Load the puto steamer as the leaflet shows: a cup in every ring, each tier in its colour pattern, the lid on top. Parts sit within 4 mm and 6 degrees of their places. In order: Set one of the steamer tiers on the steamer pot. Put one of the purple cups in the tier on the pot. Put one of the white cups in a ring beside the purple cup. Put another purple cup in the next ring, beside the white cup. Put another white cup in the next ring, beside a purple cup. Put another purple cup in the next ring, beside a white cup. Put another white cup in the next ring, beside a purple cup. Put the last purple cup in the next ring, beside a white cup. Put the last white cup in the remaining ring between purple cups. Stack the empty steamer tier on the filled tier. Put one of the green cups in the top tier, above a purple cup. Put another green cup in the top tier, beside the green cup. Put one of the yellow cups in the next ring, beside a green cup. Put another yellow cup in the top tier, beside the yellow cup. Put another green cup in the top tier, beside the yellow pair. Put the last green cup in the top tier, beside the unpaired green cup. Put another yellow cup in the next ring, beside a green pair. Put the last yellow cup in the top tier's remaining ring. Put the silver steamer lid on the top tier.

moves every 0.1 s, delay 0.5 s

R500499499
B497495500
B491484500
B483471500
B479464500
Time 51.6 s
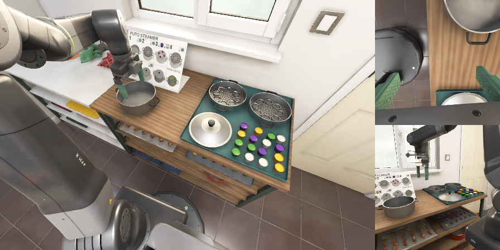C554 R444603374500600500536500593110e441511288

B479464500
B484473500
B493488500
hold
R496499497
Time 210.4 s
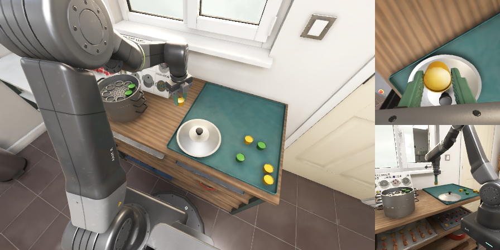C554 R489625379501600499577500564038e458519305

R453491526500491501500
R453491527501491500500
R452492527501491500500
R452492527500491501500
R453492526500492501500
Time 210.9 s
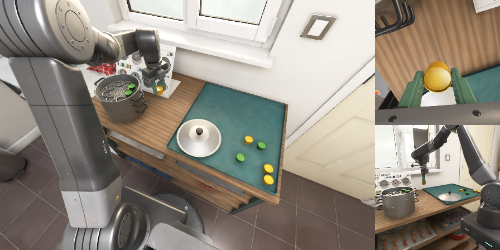C554 R463621394500600499565500576038e447522311

R454494526500494500500
R455499525501495500500
R460504523
R472509515
R485513507500499501500
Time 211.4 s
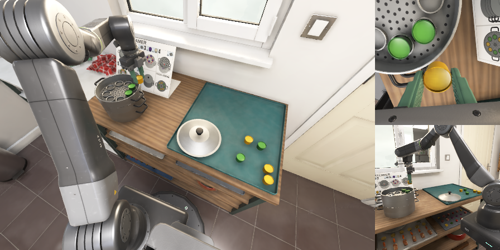C554 R437616409500600499551500586038e436529320

R495509502
hold
hold
hold
hold
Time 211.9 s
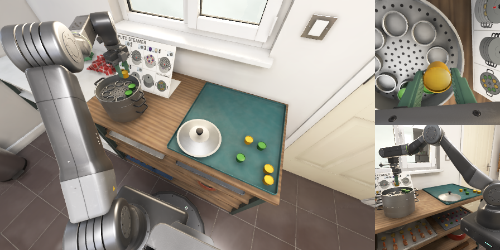C554 R416619421500600500546500589038e425540330

hold
R502498498
hold
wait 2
R501507499
R501515498
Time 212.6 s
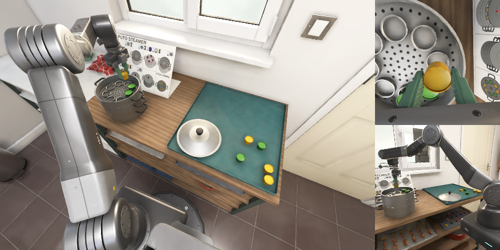C554 R416620421500600500545500589038e424542331

R501520498
R501520498
R501517499
R500512499
R500507499
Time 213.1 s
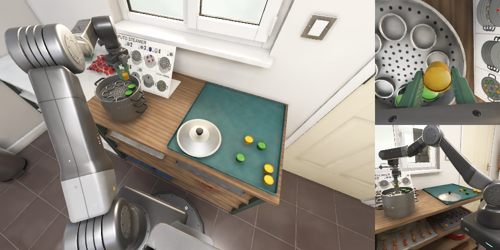C554 R416622421500600500545500589038e424542331

R500503499500500500511
hold
hold
hold
hold
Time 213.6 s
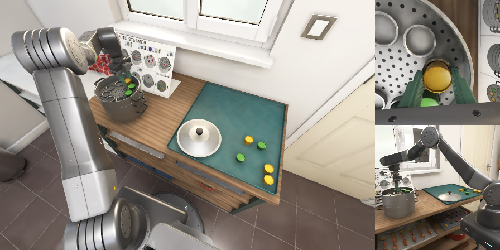C554 R416632421500600500545500589038e424544333

hold
hold
hold
R501486498
R502471498
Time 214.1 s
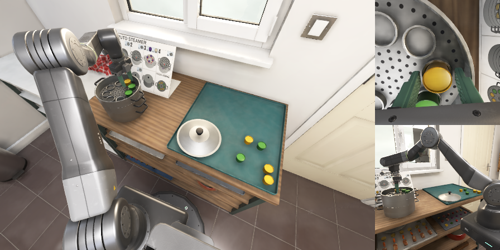C554 R416632421500600499545501589049e424545333

R506458496
R512453493500500500505
R524458487500501500500
R536469482
R544485479500501500500
R548499477
R548508476500502500500
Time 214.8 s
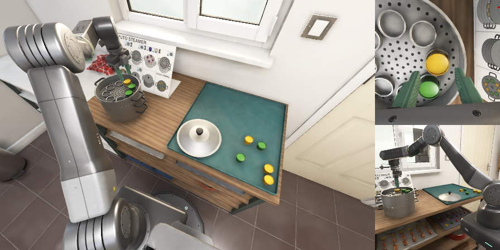C554 R418619420500600500545500589049e425541331

R548511476
R548513476500502499500
R548513477
R547513477500501500500
R547513476500502500500
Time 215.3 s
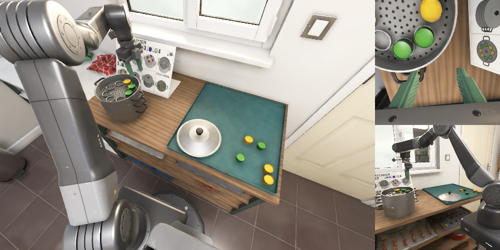C554 R440609410499600500547500588054e435530321

R547513476500502499500
R547513477500502499500
R547513477
R547513477500502500500
R547513477
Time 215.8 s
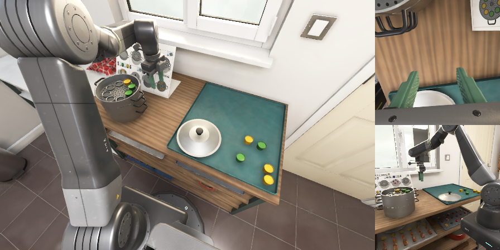C554 R466617398499600500550500587054e447524314

R547514477500502499500
R547514477500502499500
R547513476
R547513477500502500500
R546513477
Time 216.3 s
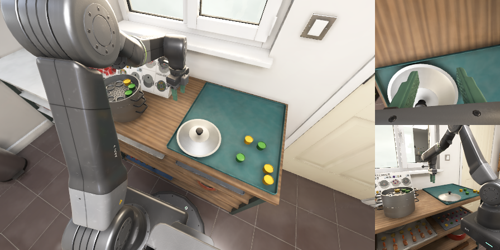C554 R490624387499600500553500585054e458522311

R546513477500502499500
R547513477500502499500
R547514477
R546514477500502499500
R546513477500502499500
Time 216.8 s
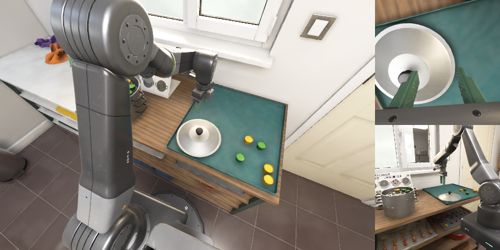C554 R519633373499600500556500583054e471524310

R546513477
R547513478500501500500
R546514478500502500500
R542515479
R537516481
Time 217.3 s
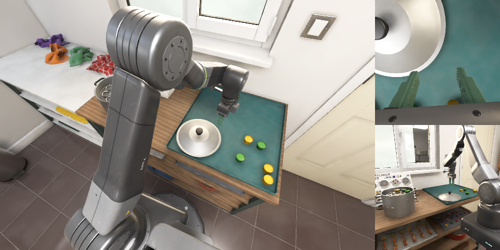C554 R545641360500600500558500581054e485530309

R527515486
R517513491
R507507496
R501502499500500499500
hold
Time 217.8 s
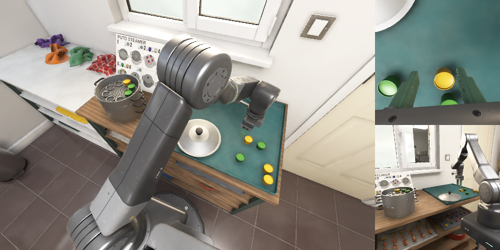C554 R568648350499600500560501580054e502539308

hold
hold
R499499499
R498499499
R497499500
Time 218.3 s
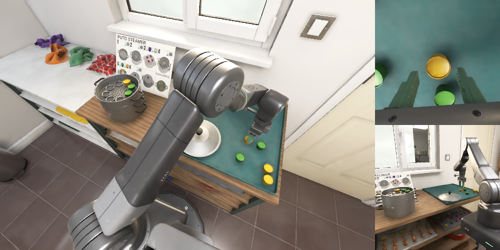C554 R577654345500600500560500580054e509544308

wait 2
R499499499
hold
R499504500
R499513500
R500518501
R500517500
R499512500
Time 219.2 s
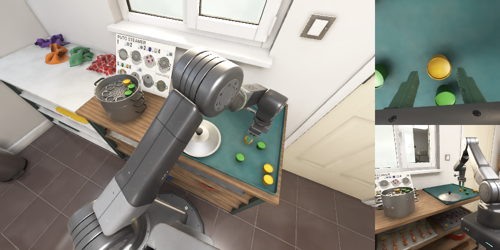C554 R576654345500600500560500580054e508544308

R498505499
hold
hold
R499499500500500500480
hold
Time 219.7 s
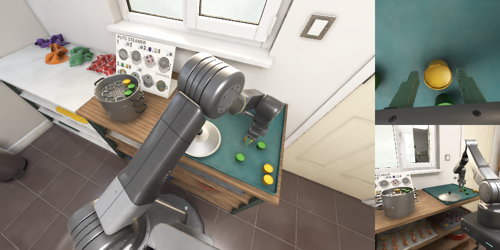C554 R577661346500600500560500580054e510548310

hold
hold
hold
hold
R499499499500500500495
hold
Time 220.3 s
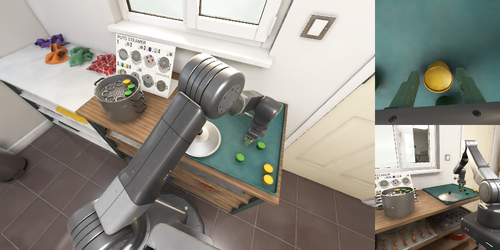C554 R576662346500600500560500580043e511548310

hold
R498487500
R494474502
R480469508
R466471514
R457476519500498499500
R454481520500496500500
R452484520500495501500
R452486520500493501500
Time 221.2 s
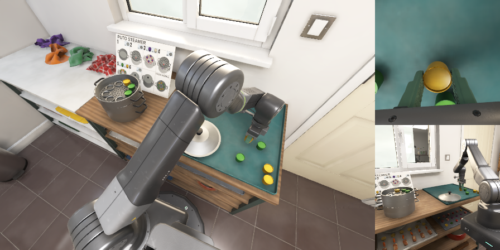C554 R576659346500600500560500580038e509545309

R452487520500492500500
R452487520500492500500
R452487520500491500500
R452487521500491500500
R452487521500491501500
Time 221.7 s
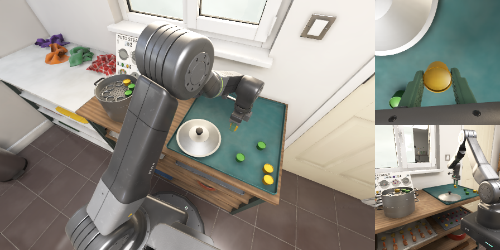C554 R553645356500600500556500583038e493533309

R452487520500491501500
R452487520501491500500
R451487520501491500500
R452486521500492500500
R452487521500492501500
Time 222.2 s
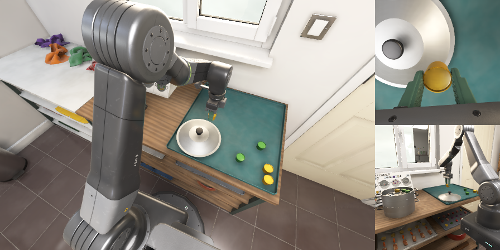C554 R527638368501600500542500591038e477526310

R452487520500491501500
R453487520500491500500
R453487520500491500500
R452487520500491501500
R452487520500491501500
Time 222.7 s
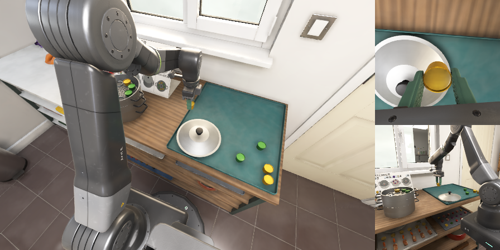C554 R504632378501600500527500596038e463523310

R453487520500492500500
R453488520501492500500
R452488520501491500500
R452487520500491501500
R453487520500491501500
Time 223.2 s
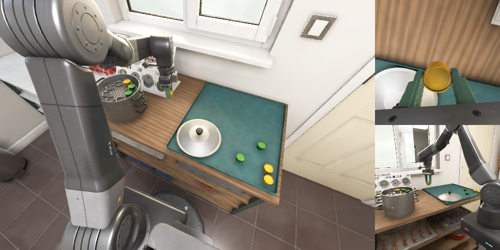C554 R475624391500600500509500600038e451523312

R454487520500491500500
R453487520500491500500
R453488520500492501500
R453488520501492501500
R453492520501493500500
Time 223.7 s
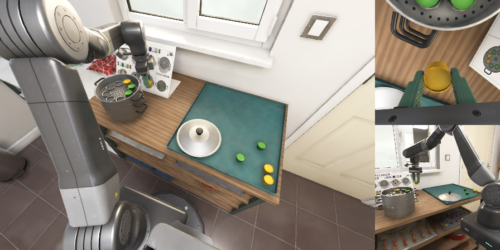C554 R449617403500600500492500600038e440525316

R453498520500494500500
R459510517500496501500
R468520513
R482522507501499500500
R493519502
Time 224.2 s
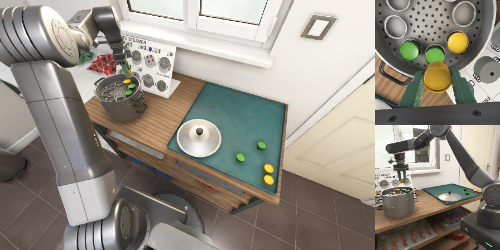C554 R425611413500600499477501597038e429533323

R499511499
hold
hold
hold
hold
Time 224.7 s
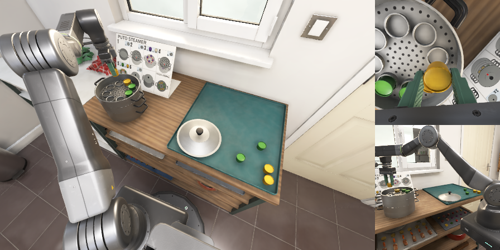C554 R403617423501600500469500595038e418545332

hold
R503498499
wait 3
R500512497
R500524496
R500526497
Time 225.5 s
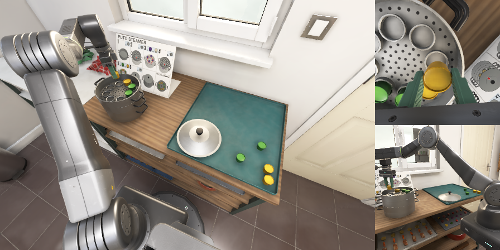C554 R403621423500600500469500595038e418546332

R500521498
R500512499
R500504499500500501511
hold
R501500499
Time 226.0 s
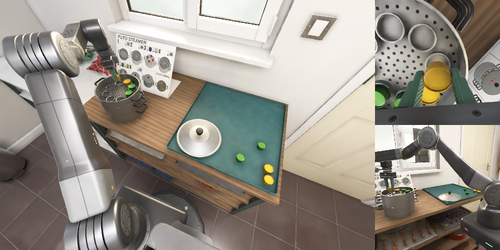C554 R403626422500600500469500595038e418546333

hold
hold
hold
R501486498
R501471498
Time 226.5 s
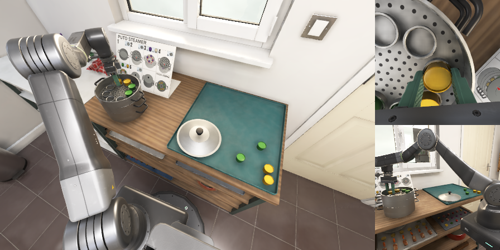C554 R403632422500600500469500595042e417548334

R505458496
R511454492500501500505
R523457485500503500500
R533467478500506500500
R540483473500509500500
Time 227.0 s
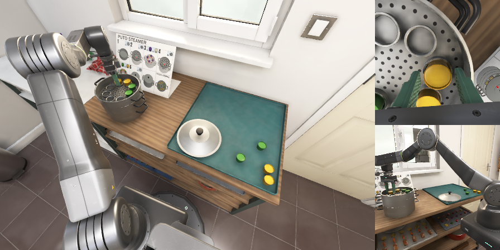C554 R403630422500600500469500595049e418547333

R544498471500511499500
R545507471499513499500
R544510471499515500500
R544512471500516500500
R545512470500515500500
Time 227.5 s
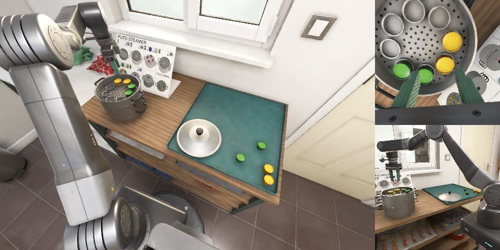C554 R412609416500600500474499597050e424536325

R544512470500515500500
R544512471500515499500
R544513471500515499500
R544513471500515500500
R544512471500515500500
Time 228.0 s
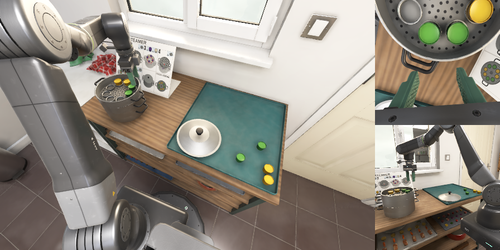C554 R439613399500600500503500600054e436524313

R544512471499515499500
R543512471499515499500
R543513471500515500500
R544513471500515500500
R544512471500516499500
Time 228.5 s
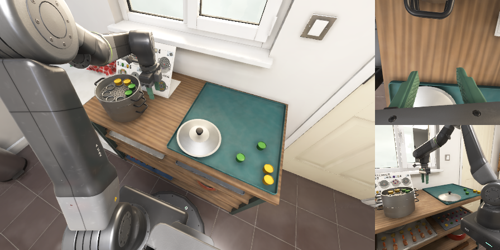C554 R464621384499600500531500595054e446518304

R543512472500516499500
R543512472500515499500
R543513471500515499500
R544513471500515500500
R543513471499515500500
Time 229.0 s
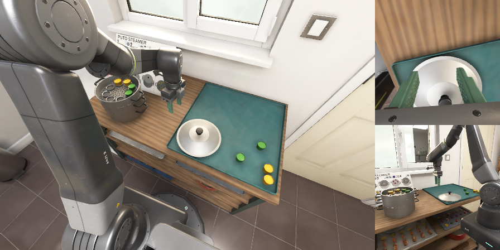C554 R486627370499600500555500584054e455516300

R543513471499515499500
R543512472500515499500
R543512472500515499500
R543512472500515499500
R543513472500514499500
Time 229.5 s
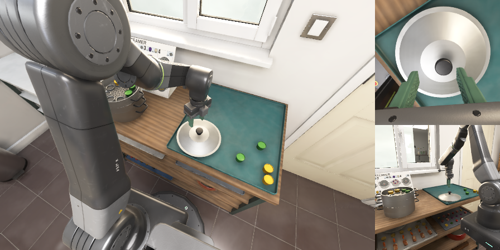C554 R513635353499600501579500561054e466517298

R543513471500512500500
R542513472500510500500
R539514474499507499500
R535515477499504499500
R525515483
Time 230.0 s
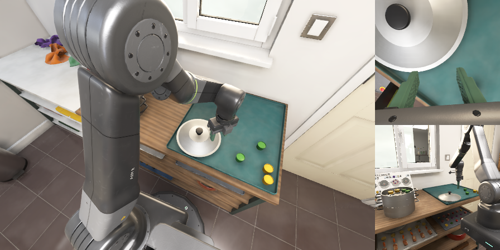C554 R537643337500600500593500536054e480520297

R515513489
R506507495
hold
hold
R499499500
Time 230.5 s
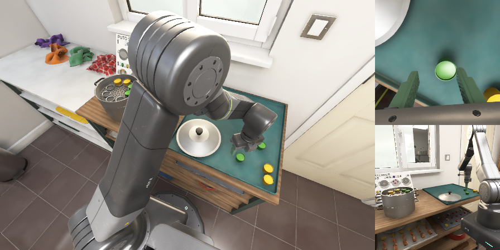C554 R559651323499600500597501523054e496527295

hold
hold
R498499500
R497499500
hold
hold
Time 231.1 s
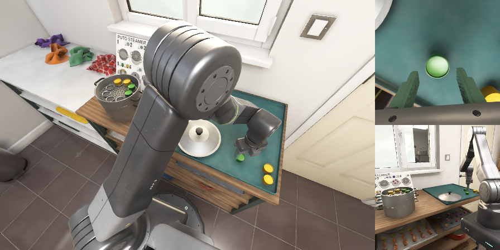C554 R561654322500600500597500523054e501530296

R499500500
hold
R499504500
R499512500
R499518501
R499518501
R499513500
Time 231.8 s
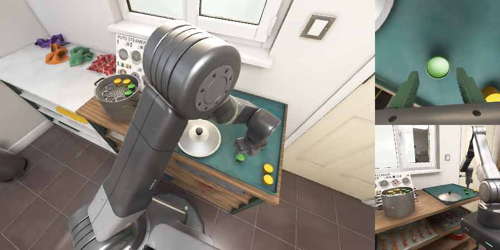C554 R561654322500600500597500523054e500530296

hold
hold
R499499499500500500480
hold
hold
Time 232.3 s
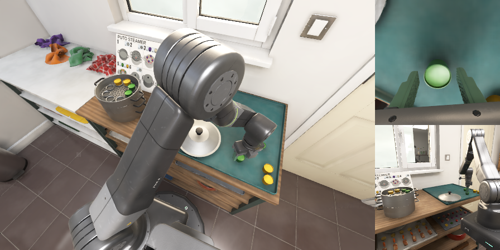C554 R561660322500600500597500523054e503533298

hold
hold
hold
R499499500500500500495
hold
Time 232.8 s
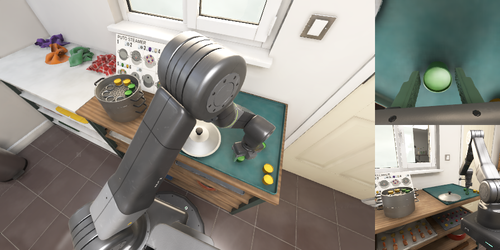C554 R561662322500600500597500523050e504534299

hold
R498487500
R495473501
R484465507
R472464514500501500500
R462470520500502500500
R457478523500502500500
R454483524500503500500
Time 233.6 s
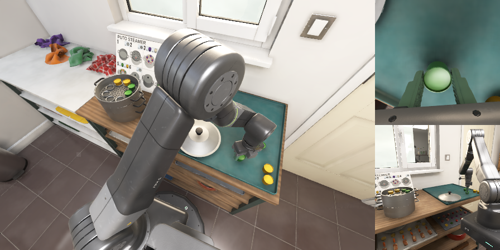C554 R561659322500600500597500523038e503533298

R453486524501505500500
R453488524501506500500
R453488525500506501500
R453488525500506501500
R453488525500507500500
